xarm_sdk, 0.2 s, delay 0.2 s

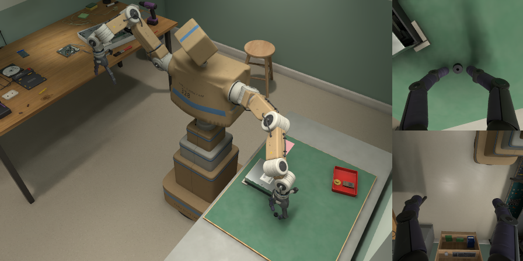R 309 -468 268, 0 0 -100, 0 100 0, 126, tips 0 -74 146, 0 74 147. L 370 653 37, -1 0 -100, 41 91 0, 31, tips 0 24 146, 0 -24 146. Base. Camera 1236 888 1386, -56 -44 -70, -60 80 -2
right.set_servo_cartesian([309.1, -468.1, 267.7, 180.0, -0.1, 180.0])
right.set_gripper_position(850)
right.move_thumb(0.0, -74.4, 146.1)
right.move_index(0.0, 73.6, 146.7)
left.set_servo_cartesian([370.3, 653.5, 37.1, -179.8, -0.2, 155.6])
left.set_gripper_position(209)
left.move_thumb(0.0, 24.1, 146.3)
left.move_index(0.0, -23.6, 146.4)
base.move(0.0, 0.0, 0.0)

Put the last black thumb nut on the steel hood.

right.set_servo_cartesian([308.8, -468.2, 267.8, 180.0, -0.1, 180.0])
left.set_servo_cartesian([370.2, 653.4, 30.0, -179.9, -0.1, 155.6])
left.set_gripper_position(208)
left.move_thumb(0.0, 24.1, 146.4)
left.move_index(0.0, -23.8, 146.3)
base.move(-0.1, 0.0, 0.0)
